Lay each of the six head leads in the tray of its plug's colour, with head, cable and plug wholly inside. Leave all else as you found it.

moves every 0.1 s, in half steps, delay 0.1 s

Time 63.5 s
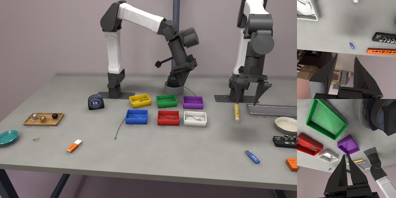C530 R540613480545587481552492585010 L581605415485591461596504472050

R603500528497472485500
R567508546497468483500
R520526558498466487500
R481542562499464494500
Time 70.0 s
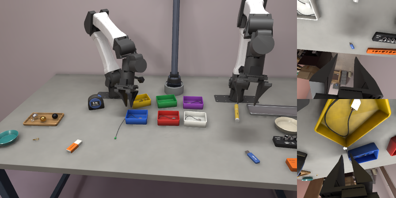C530 R478631463493589454594490467022 L581605414485591460596503472050

R505538493494502499500
R503532494
R499530496496502501500
R497526495498502502500
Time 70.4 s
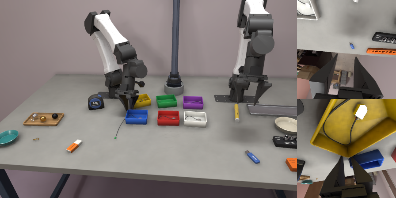C530 R478637463493589455594490467022 L581605414485591460596503472050

R497524495498502502478
hold
hold
hold
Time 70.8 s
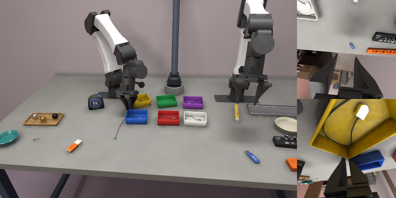C530 R477637463493589454594490467010 L581605414485591460596503472050

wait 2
R492480497502496502500
R489436494506490503500
R485398483508482503500
R487366471506474501500
R488360463506464501500
